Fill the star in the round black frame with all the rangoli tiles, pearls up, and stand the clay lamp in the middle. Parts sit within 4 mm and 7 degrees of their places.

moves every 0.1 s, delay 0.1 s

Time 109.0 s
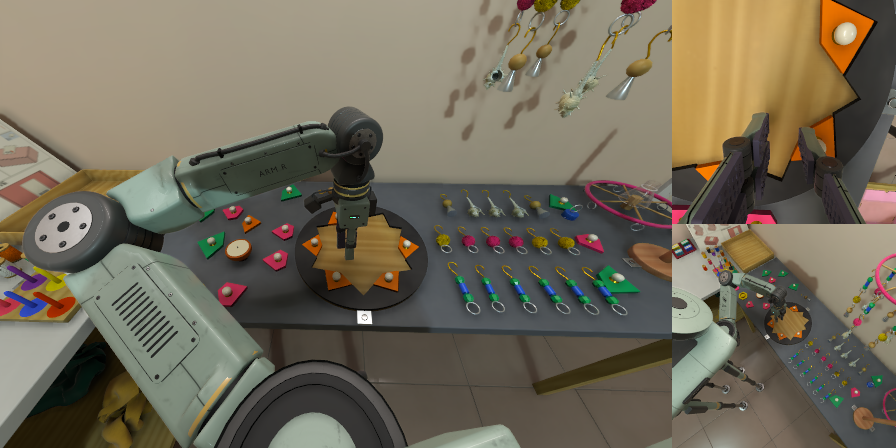C544 R504596333500600494513494401025e424552297 E487545

R449500526e486494472
R450500526e488502479
R449501526502500500500e490508484
R448501527e492506486
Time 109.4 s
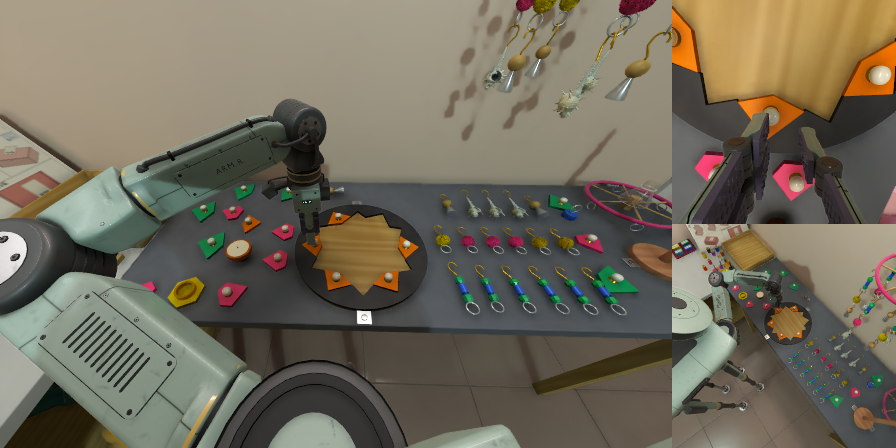C544 R482596344500600495514495401025e418552286 E487545

R450500526e496494486
R449500527502499501500e499491490
R450500526e499497495
R450500526502500501500e499504500
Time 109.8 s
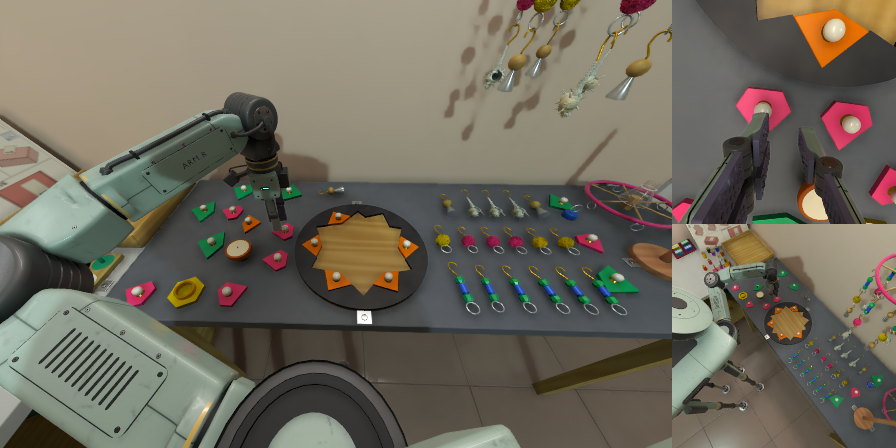C544 R460596355500600497514497401025e415551280 E487545

R454502524502500501500e499506502
R460505521e500506505
R474510514
R490512507502500500500
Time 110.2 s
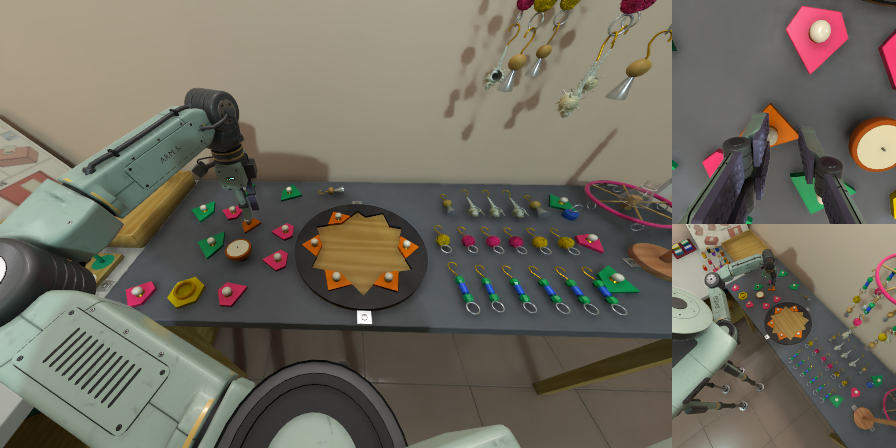C544 R440596365500600499515499401025e415553281 E487545

R499508503
hold
hold
hold
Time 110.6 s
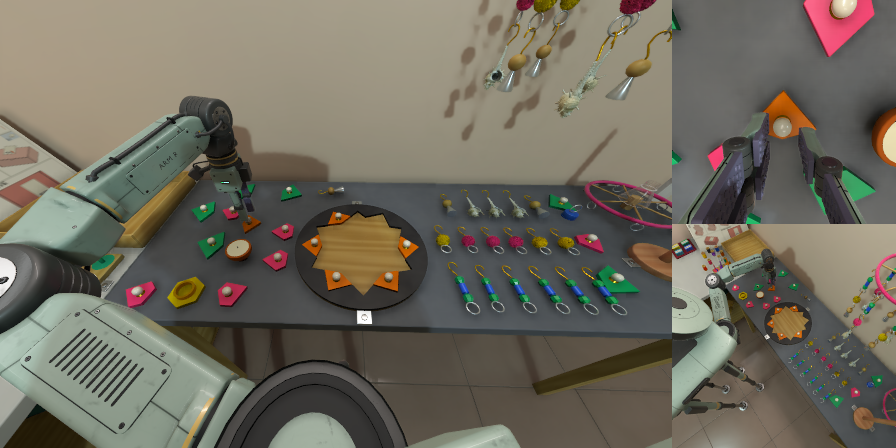C544 R437600367500600500515500401025e414556281 E487545

hold
R500509500
R500517500
R499517500
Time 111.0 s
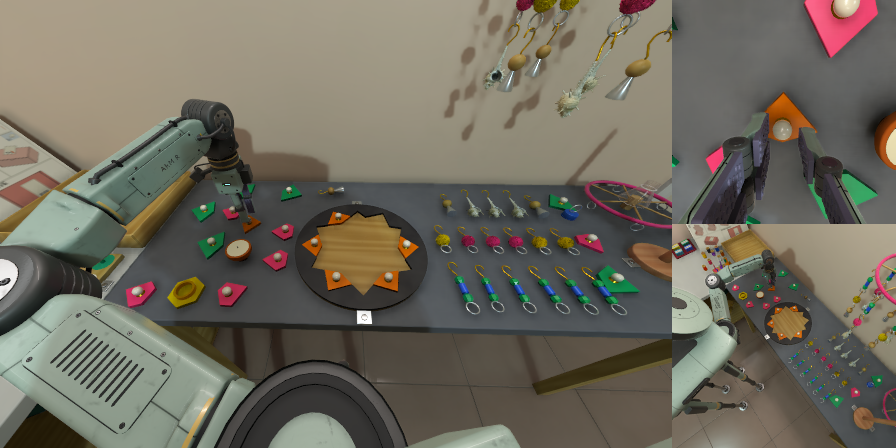C544 R437602367500600500515500401025e414557281 E487545

R499512500
R500507499
hold
R500500500
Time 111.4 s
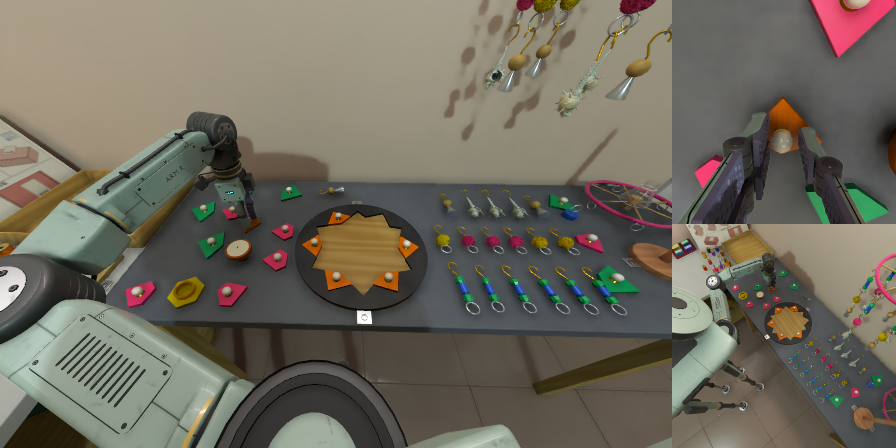C544 R437607367500600500515500401025e413560280 E487545

R500500500500500500475
hold
hold
hold
hold
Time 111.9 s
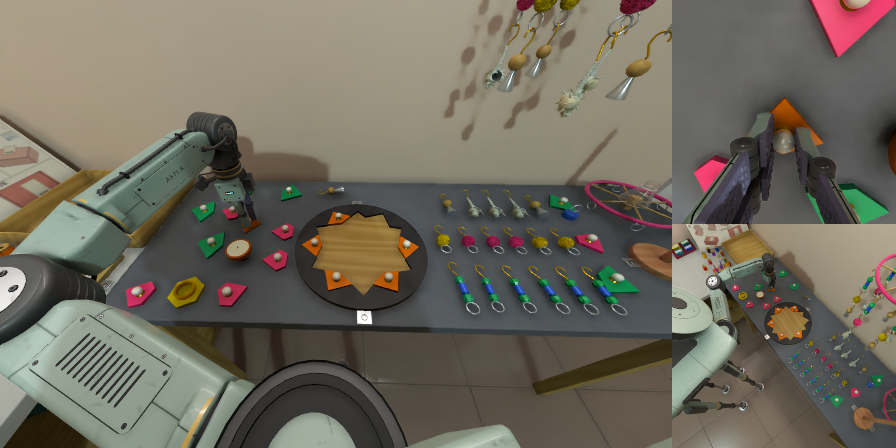C544 R437607367500600500515500401017e413560280 E487545

hold
R500498500
R500493500e502492501
R501487500500499500500
